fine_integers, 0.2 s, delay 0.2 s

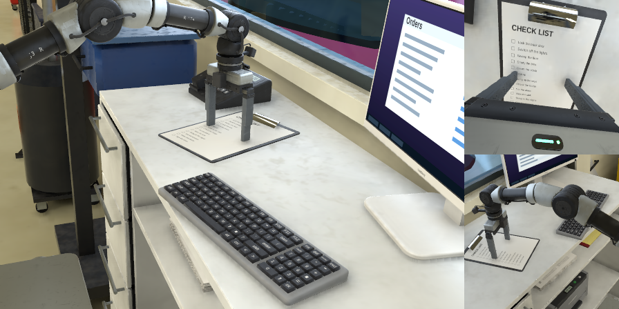R 687 123 19, 0 0 -100, 34 -94 0, 128. Camera 143 -1201 580, 36 84 -41, 93 -37 3
68659,12265,1929,30929,5483,2,12800

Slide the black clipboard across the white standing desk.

68475,12003,492,30962,5349,50,12800
